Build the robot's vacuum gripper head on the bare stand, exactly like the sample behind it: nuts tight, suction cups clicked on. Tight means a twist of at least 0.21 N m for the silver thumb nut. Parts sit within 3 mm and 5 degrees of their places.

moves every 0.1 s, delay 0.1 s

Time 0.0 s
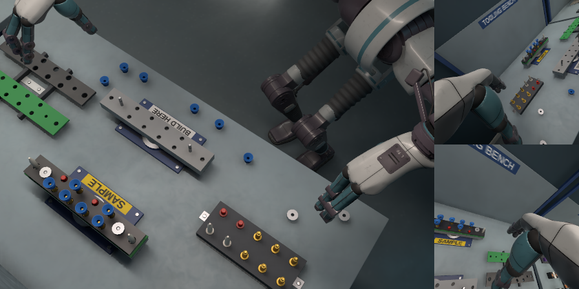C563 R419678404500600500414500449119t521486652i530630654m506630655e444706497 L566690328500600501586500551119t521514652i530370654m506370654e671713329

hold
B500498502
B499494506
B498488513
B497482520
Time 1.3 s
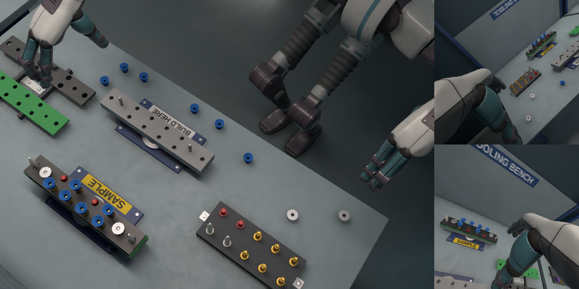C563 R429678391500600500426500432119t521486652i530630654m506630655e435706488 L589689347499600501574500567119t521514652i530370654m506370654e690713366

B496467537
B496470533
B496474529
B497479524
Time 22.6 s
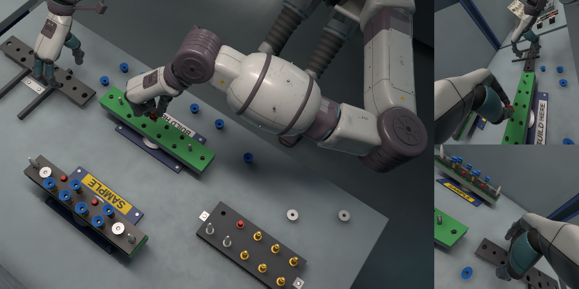C563 R398740432500600500441500419071t522512654i530604655m506604655e411730559 L462727394500600500600500509000t522456653i524429655m509444579e592705361

R461505526 L479506527e473500506
R471504519 L485505520
R482501511 L490503513
R492501505 L495503506
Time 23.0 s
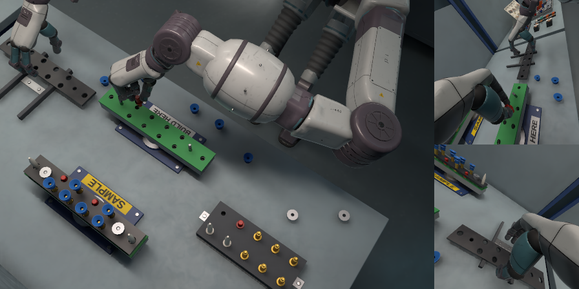C563 R382742442500600500441500419071t522512654i530604655m506604655e412728570 L452730405500600500600500509000t521456653i524428655m509444579e581704364

hold
hold
hold
hold
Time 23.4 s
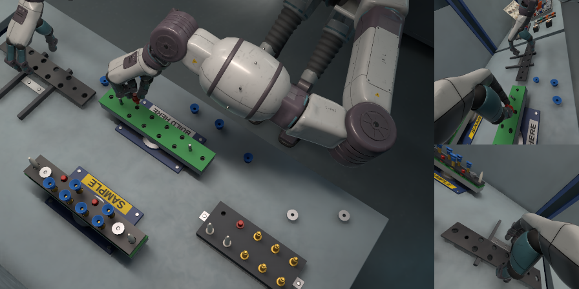C563 R380742443500600500441500419071t522512654i530604655m506604655e412728571 L451731407500600500600500509000t521456653i524429655m509444579e579705364

L499503501500499500500
L499507501
L499508501
L498508501
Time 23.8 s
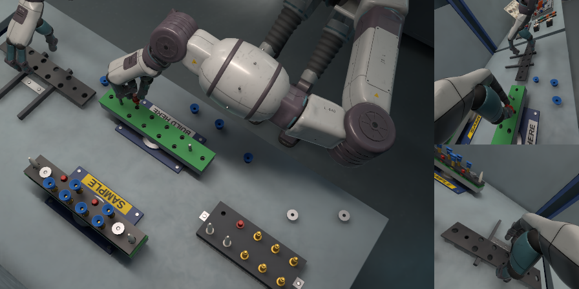C563 R380742444500600500441500419071t522512654i530604655m506604655e412728571 L451732407500600500600500510000t521456653i524429655m509444579e579706364

L497509499
L496511498
L498511498
L500510500
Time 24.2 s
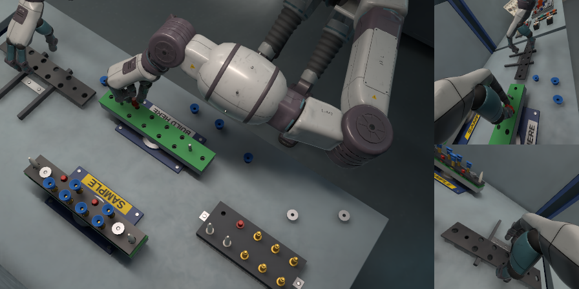C563 R380742444500600500441500419071t522512654i530604655m506604655e412728571 L450736407500600500600500510000t521456653i524428655m509444579e578708364

L501509500
L501508500t501494498i501506498
L500506500500501500500t500498499i500502499
Lt500501500i500499500
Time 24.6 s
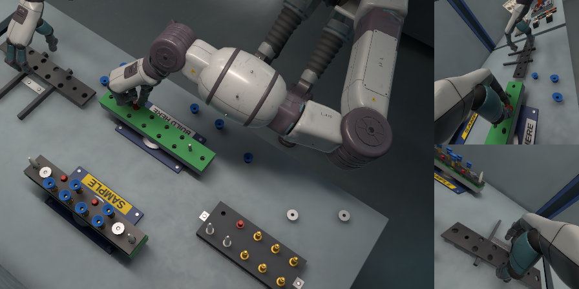C563 R380742443500600500441500419071t522512654i530604655m506604655e412728571 L450740407500600500600500509000t521456653i524429655m509444579e579710364

hold
Lt500501500i500499500
L500501500500499500500i500499500
Lt500503500i499496500
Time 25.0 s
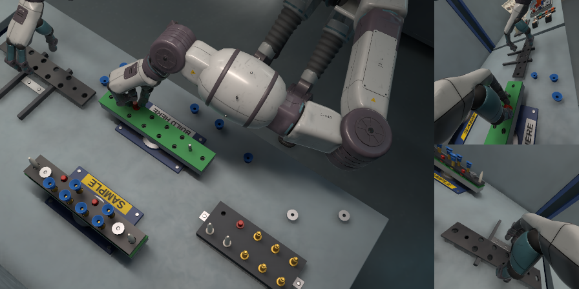C563 R380742444500600500441500419071t522512654i530604655m506604655e412728571 L450740407500600500600500509002t521458653i524427655m509444579e579711364

Lt500506500i499493500m500502503
Lt500507500i499493500m500501504
Lt500504500m500501509
Li499495500m500499506
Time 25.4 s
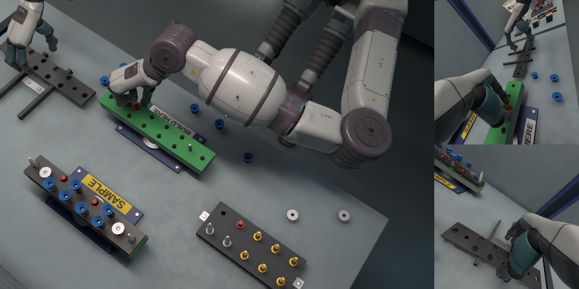C563 R380742443500600500441500419071t522512654i530604655m506604655e412728571 L450740407500600500600500510010t521464653i523423655m509445582e579711364

Li499495500m500500504
L499494501m500500503e499493500
L500487500m500500503
R500500500 L505478494
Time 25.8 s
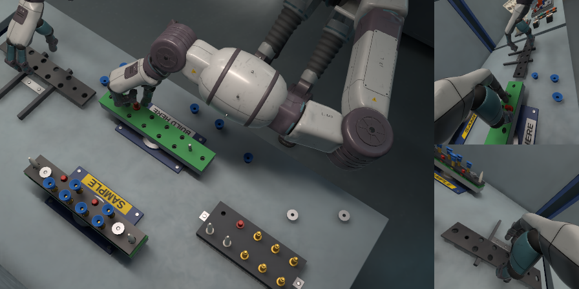C563 R380742443500600500441500419071t522512654i530604655m506604655e412728571 L450739407500600500600500510013t521465653i523418655m509445588e579710364

L513473486i500501500m499500503
L522477475
L530489466e534496493
L535497460i500501500m500500502e543501492
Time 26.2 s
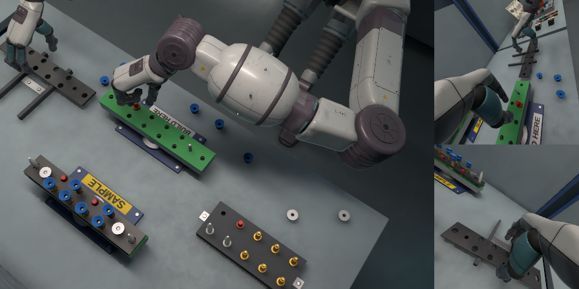C563 R380742444500600500441500419071t522512654i530604655m506604655e412728571 L456730400500600500600500509013t521465653i523418655m508445592e584706363

L537499457e546503493
L538500457e546505495
L538499457e542504498
L538500457e542505499
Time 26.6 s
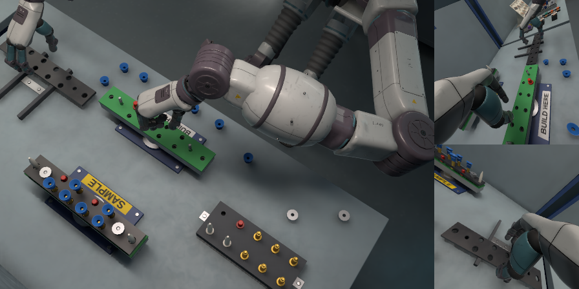C563 R380742443500600500441500419071t522512654i530604655m506604655e412728571 L472729382499600500600501509012t521465653i523419655m508445593e603707360

L538503457501500499500e540504501
L537507457e539505502
L537507457e538505503
L537512458e536508504
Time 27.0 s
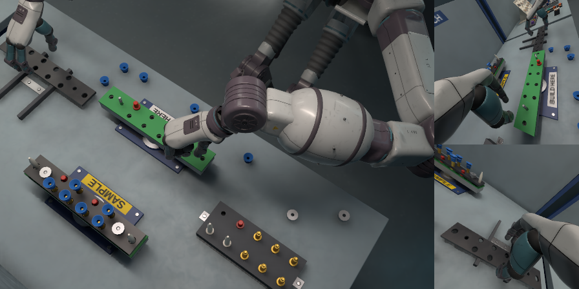C563 R380742443500600500441500419071t522512654i530604655m506604655e412727571 L487731364499600500600501509012t521465653i523419655m508445593e620709360

L537510457e533506505
L537510457e532505506
L537512458e529504506
L535511459
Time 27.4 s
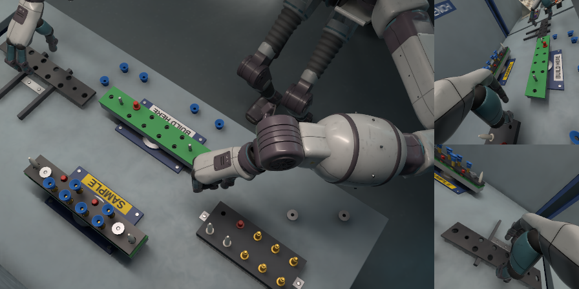C563 R380742443500600500441500419071t522512654i530604655m506604655e412728571 L503735346500600500600500510012t521465653i523419655m508445593e635712362

L533510462
L526507471
L517505481
L508502491
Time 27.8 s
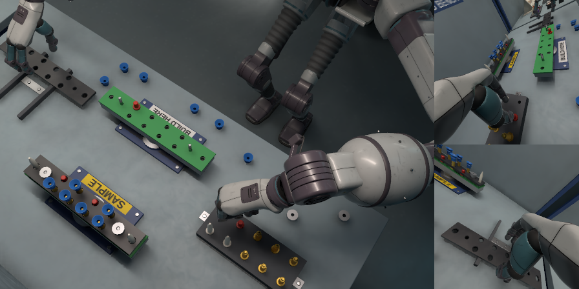C563 R380742443500600500441500419071t522512654i530604655m506604655e412728571 L515739332499600500600501510012t521465653i523419655m508445593e644714365

hold
hold
hold
hold
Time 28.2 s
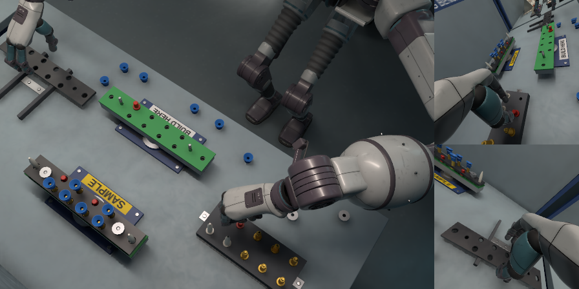C563 R380742443500600500441500419071t522512654i530604655m506604655e412728571 L516739331500600500600500510012t521465653i523419655m508445593e646714365

L500506500
L499512500500501499500
L499520499
L499524499t500498500i500501500e504505502
L500522500t500495500i500505500
